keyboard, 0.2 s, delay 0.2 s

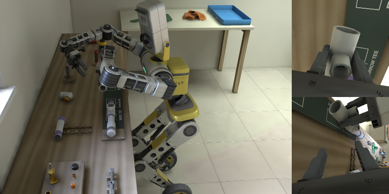R -339 807 1596, 63 49 -60, 30 -87 -39, 55. L -218 853 1533, -19 98 1, 98 19 -3, 40. Base. Camera 953, 1 52 85, 100 -2 0

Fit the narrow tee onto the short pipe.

R> a14 f5 s8 i6 e5 j3 L> d12 f23 s10 q2 l3 x10
